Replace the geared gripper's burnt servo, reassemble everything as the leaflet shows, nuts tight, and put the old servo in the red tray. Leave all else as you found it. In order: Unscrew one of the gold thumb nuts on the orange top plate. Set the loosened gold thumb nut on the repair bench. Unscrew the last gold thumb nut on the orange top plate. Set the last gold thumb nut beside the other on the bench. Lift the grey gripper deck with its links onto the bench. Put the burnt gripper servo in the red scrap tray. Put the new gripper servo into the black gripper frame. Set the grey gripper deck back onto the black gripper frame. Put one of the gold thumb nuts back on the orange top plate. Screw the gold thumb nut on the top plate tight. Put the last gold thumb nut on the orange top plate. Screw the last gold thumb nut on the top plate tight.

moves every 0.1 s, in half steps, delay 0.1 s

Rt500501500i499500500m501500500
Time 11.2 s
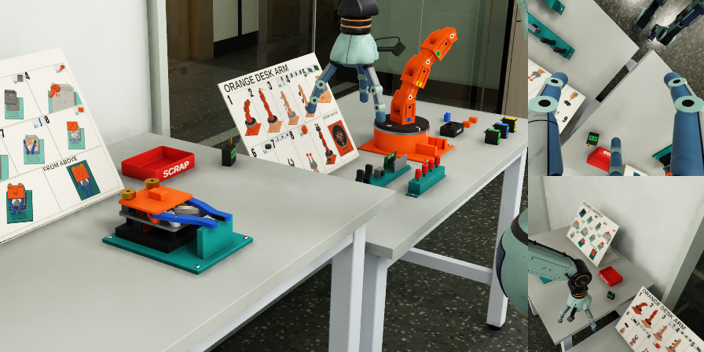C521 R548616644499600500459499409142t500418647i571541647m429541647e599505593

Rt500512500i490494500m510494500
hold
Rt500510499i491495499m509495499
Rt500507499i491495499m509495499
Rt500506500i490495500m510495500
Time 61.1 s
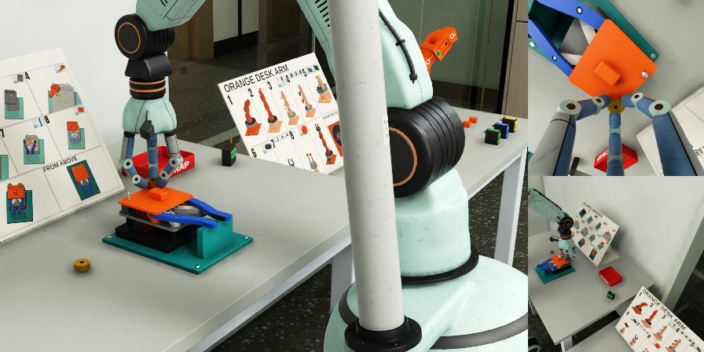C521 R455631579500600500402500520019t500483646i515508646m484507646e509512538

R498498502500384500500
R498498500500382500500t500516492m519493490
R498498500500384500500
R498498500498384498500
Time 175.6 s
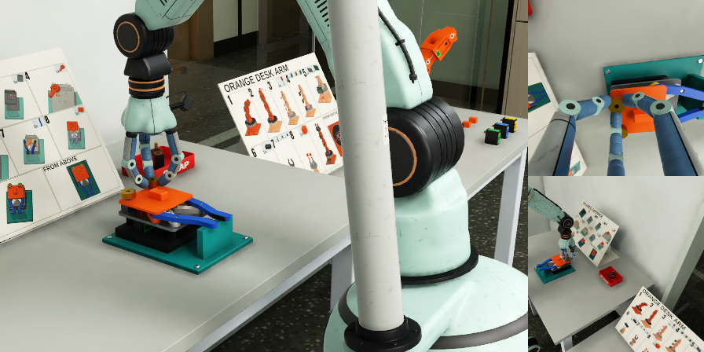C521 R455631579500600500511500401019t500483646i516509646m485509646e509512538

R500500498500616502500t500514493i481491489m518490490
R500500498500618500500i480490489m519489489
R500500498500618500500
R500500498500616500500
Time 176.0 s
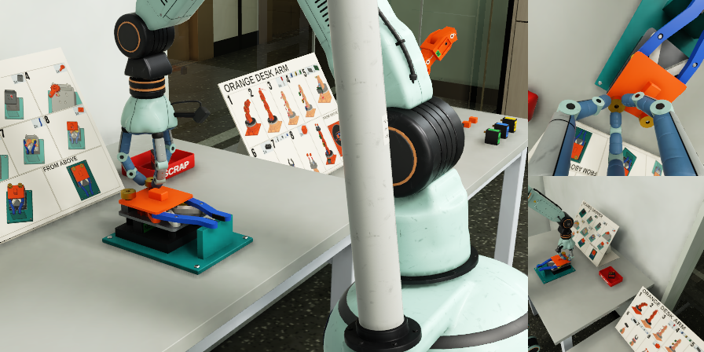C521 R455631579500600500429500429019t500483646i516508646m485508646e509512538

R500500498500616500500
R500500498502618500500
R500500498502618500500
R498500498500618502500
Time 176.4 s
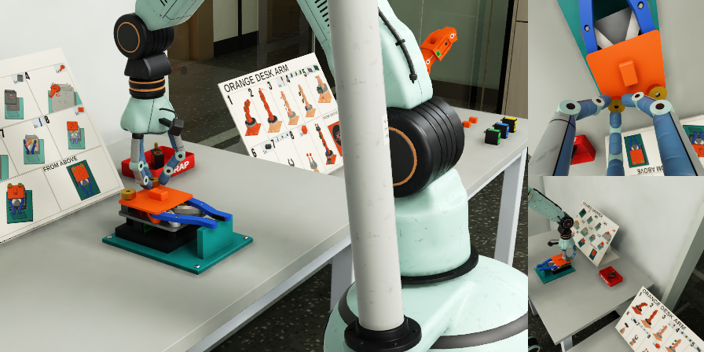C521 R455631579501600501401501511019t500483646i516508646m485508646e509512538

R498500500500616502500
R498500500502616500500
R498500500502616500500
R498500500502618502500
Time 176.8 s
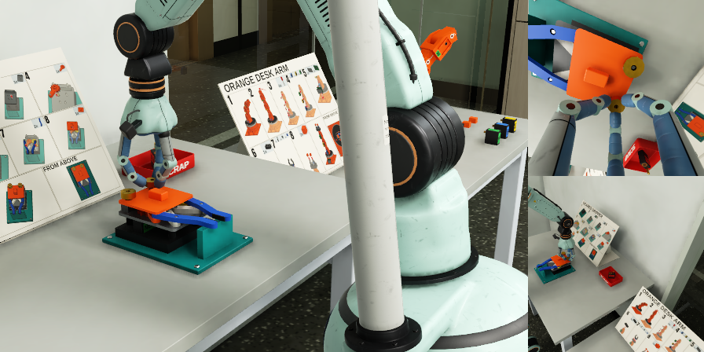C521 R455631578501600500445500584019t500483646i516508646m484508646e509512538

R500502500502618502500
R500502500500616502500
R500500500500616500500
R500502500500616500500
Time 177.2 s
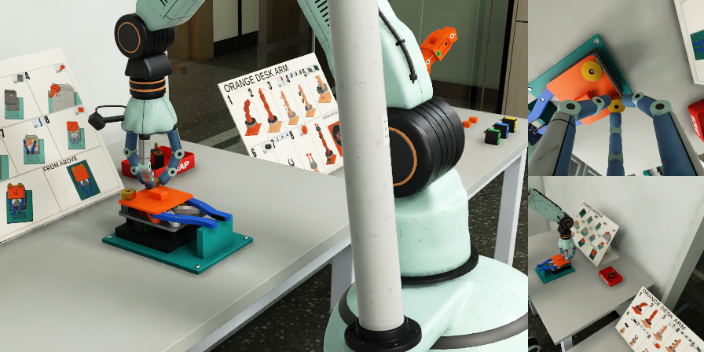C521 R455631578500600500532500595019t500483646i516508646m485508646e509512538

R500502500502616500500
R500502500502618500500
R500502500502618500500t500515493m519491490
R500502500502610500500
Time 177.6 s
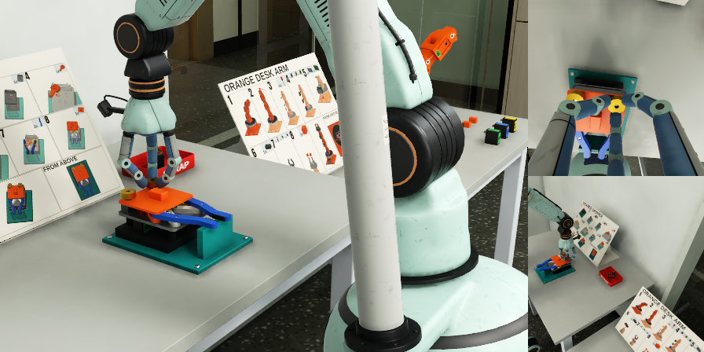C521 R455631578500600500594500535019t500483646i516508646m485508646e509512538

R502502500500566500500
R502502500500524500500
hold
hold
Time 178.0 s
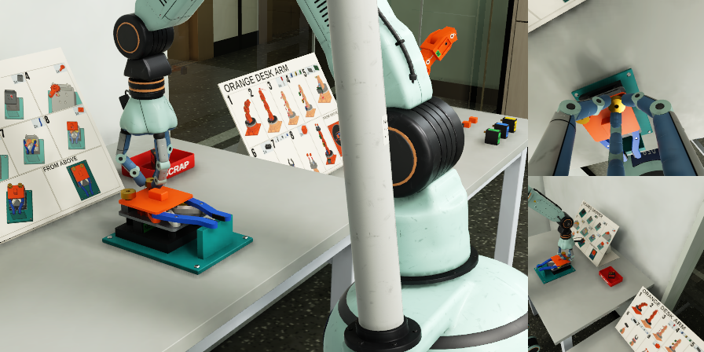C521 R455631578500600500600500505019t500483646i516508646m485508646e509512538

R502502500500498500500t500511495i484493492m514492493
R502500500500488500500t500504499i494497498m505497498
R502498500498446500500t500499500i501500500m499501500
R502496500498404498500t500497500i503501500m498502500
R500496500500388498500t500496499i503502499m497503499
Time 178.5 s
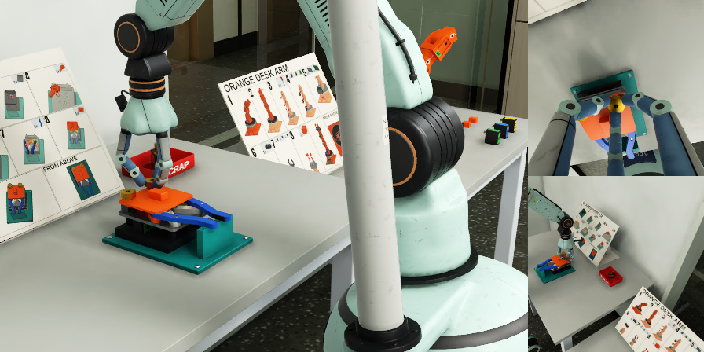C521 R455631578500600500595500532022t500481647i517509647m483508647e509512538

R500498500500382500500
R500500500498382500500t500499500
R500500502498384500500t500499501i501501501m498501501
R500500502498382500500t500499501
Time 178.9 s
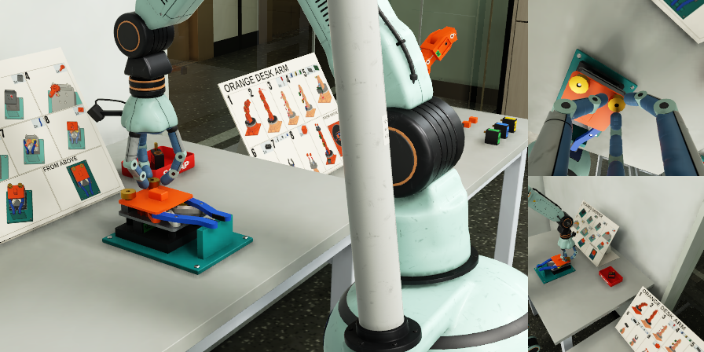C521 R455630578501600500534500594028t500478646i520511646m481511646e510512538

R500500500498382500500
R500500500500384500500t500499500
R500500500500384500500
R500500500498384498500
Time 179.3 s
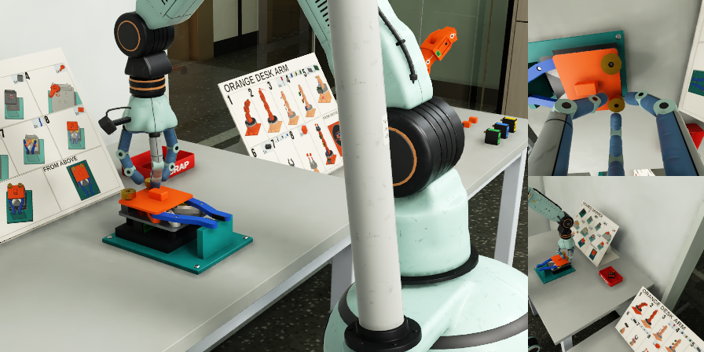C521 R455630579500600500448500585030t500477647i521511647m480512647e510512538

R500500500498382498500
R498500500498382500500
R500500500498384500500
R500500500500382500500
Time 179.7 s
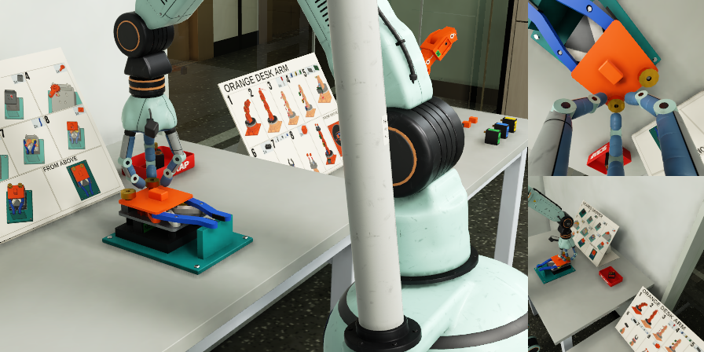C521 R455630578500600500401500512031t500477647i520511647m480512647e509512538

R500500500500384500500
R500500500498382500500
R500500500498382498500
R500500500500382500500
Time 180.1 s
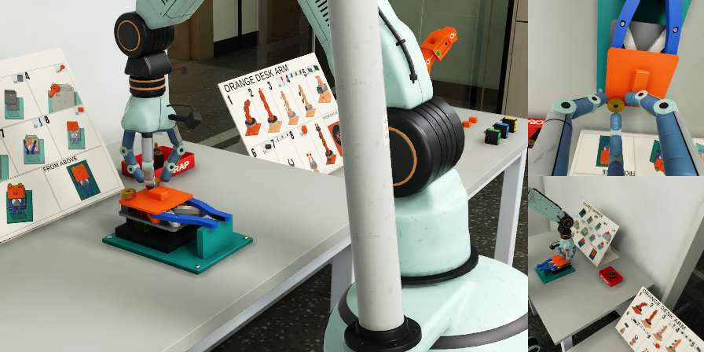C521 R455630579500600500428500430030t500477647i520512646m480512647e509512538

R500500500500382500500
R500500500500382500500i501501500
R500500500498384500500
R500504500498382500500
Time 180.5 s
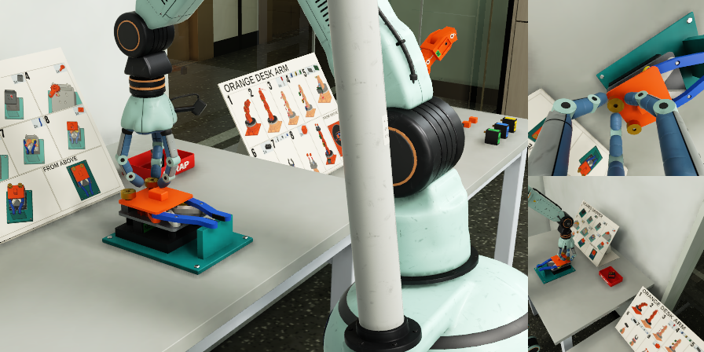C521 R455630578500600500510500401031t500477647i520512647m480512647e510512538

R500506500500392500500
R500504500500432500500
R500502498500476500500
hold
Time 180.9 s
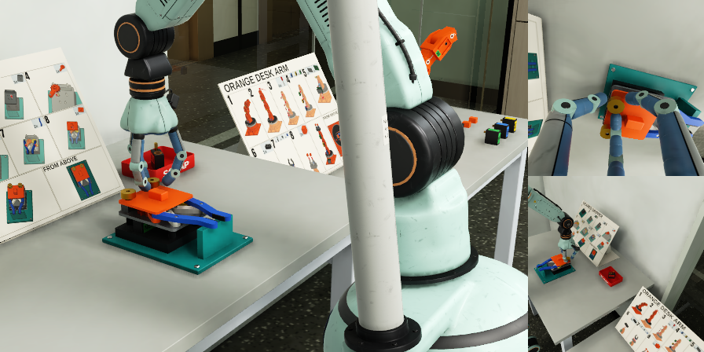C521 R455631578500600500567500426031t500477647i521512647m480512647e509512539

R500500500
Rt500505500i496497500m505498500
R500500500500502500500
R500500500500504500500t500505500i496497500m505497500
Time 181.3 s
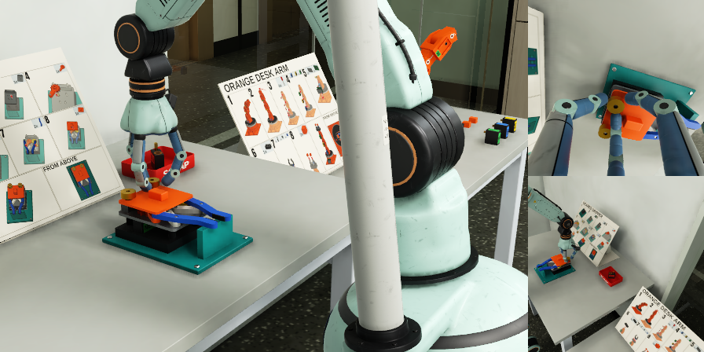C521 R455631578500600500567500426025t500480647i518510647m483510647e509512539

Rt500500499i495498500m505497500
R500500500500502500500t500499500i499500500m502498500
R500500500500502500500t500507497i492496496m507495496
R500500500500504500500t500514495i485492491m515491491
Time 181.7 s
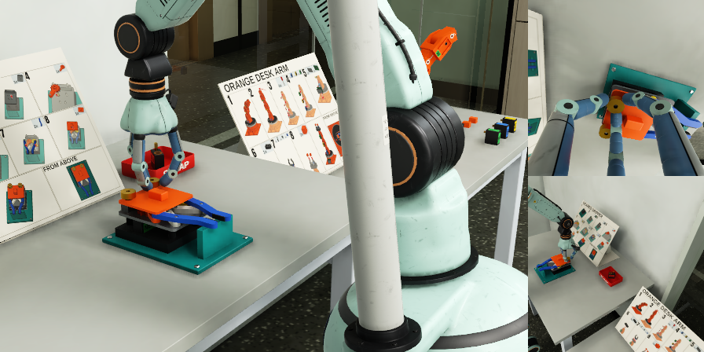C521 R455631578500600500566500425022t500480647i517509647m485509647e509512538

hold
R500500500500510500500
R500500500500552500500t500511495
R500500500502594500500
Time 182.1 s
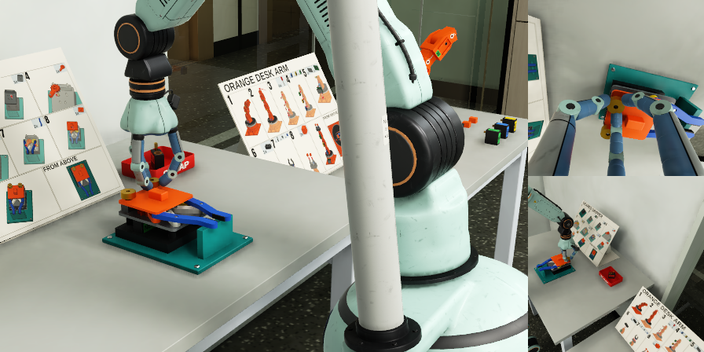C521 R455631578500600500551500414019t500482646i516509646m486509647e509512539

R500500500502612500500t500512495i484492492m515490491
R500500500500616500500t500514493i482492490m517489489
R500500500500616500500t500515492i480491489m519488488
R500498500502616500500t500516492
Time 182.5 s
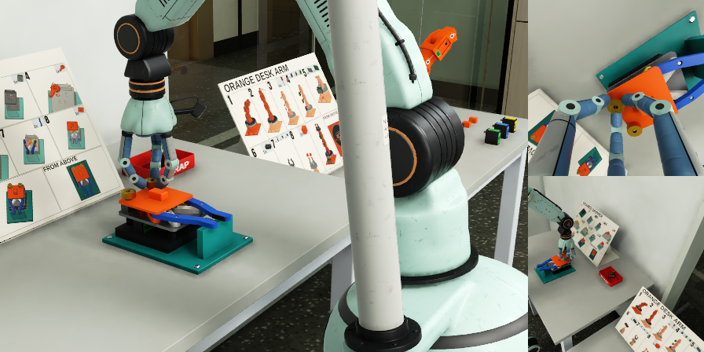C521 R455631579500600500467500406019t500482646i516509646m486509646e509512539

R500498500502618500500
R500498500500618500500
R500498500500618502500
R500498500502616502500
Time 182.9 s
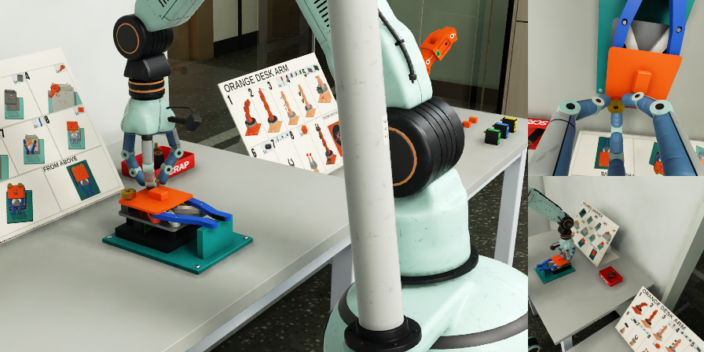C521 R455631579500600500406500467019t500483646i516509646m486509646e509512539

R500498500502616500500
R500498500500618500500
R500498500500618500500
R500498500502618500500
